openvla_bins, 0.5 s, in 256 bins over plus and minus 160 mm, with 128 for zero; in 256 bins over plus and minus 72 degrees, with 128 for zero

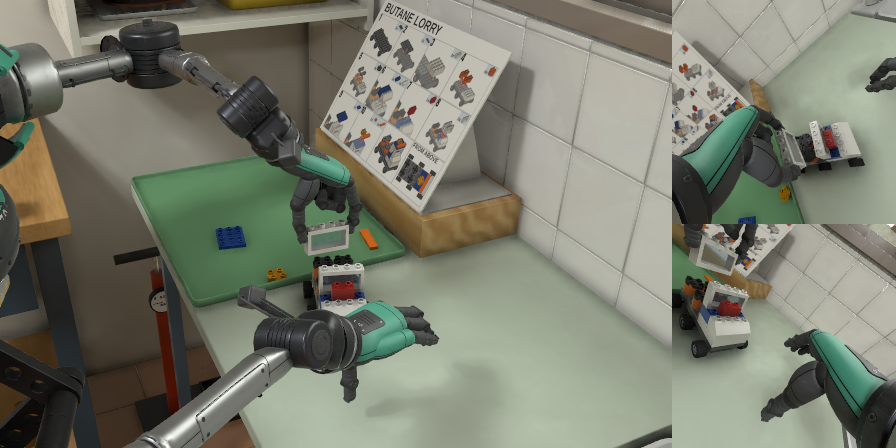R 57 174 932, 20 65 74, 68 -63 37, 96, tips 15 -12 123, 21 106 124, 4 106 125, -13 107 122, -28 104 102. L -15 8 1050, -2 87 49, -91 18 -36, 37, tips 16 -12 124, 16 -84 126, 7 -45 63, -10 -43 56, -22 -42 51. Base. Camera 674, 1 -87 -49

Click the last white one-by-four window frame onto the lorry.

128 128 128 128 128 128 255 128 128 128 128 128 128 128 128 128 128 128 128 128 128 128 147 175 95 129 150 140 59 128 128 128 128 128 128 128 128 128 128 128 128 128 128 128 128 128 128
